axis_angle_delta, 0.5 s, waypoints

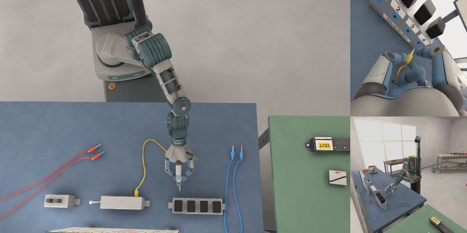R 703 221 49, 77 -13 -62, -17 -99 0, 9, tips 0 -16 159, 37 0 158, 0 12 157, 24 0 99. Base. Camera 833 244 1292, -31 0 -95, 16 99 -5

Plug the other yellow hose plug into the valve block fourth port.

position: 1.2 -0.4 0.0; rotation: 0.49 -0.21 0.85 0.1; gripper: 0.0; thumb: 0.0 0.2 0.0; index: 0.1 0.0 0.0; middle: 0.0 -0.5 -0.2; ring: 0.0 0.0 0.1
base: 0.0 0.0 0.0
